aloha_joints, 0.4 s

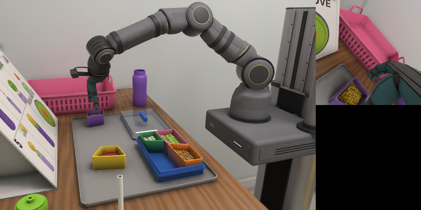R joints 23 46 28 71 -60 75 105, 576 -150 79, 0 0 -100, 5 -100 0, 69, tips 13 -1 104, 18 80 105, 4 80 105. Torso joints 489. Base. Camera 658 731 368, -31 -89 -32, -94 33 2
[0.395, 0.797, 0.493, 1.235, -1.040, 1.308, 1.841, 0.85, 0.013, -0.001, 0.104, 0.018, 0.080, 0.105, 0.004, 0.080, 0.105, 0.489, 0.000, 0.000, 0.000]

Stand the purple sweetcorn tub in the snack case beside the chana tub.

[0.393, 0.806, 0.487, 1.251, -1.046, 1.290, 1.861, 0.85, 0.013, -0.001, 0.104, 0.018, 0.079, 0.105, 0.003, 0.079, 0.105, 0.489, 0.000, 0.000, 0.000]
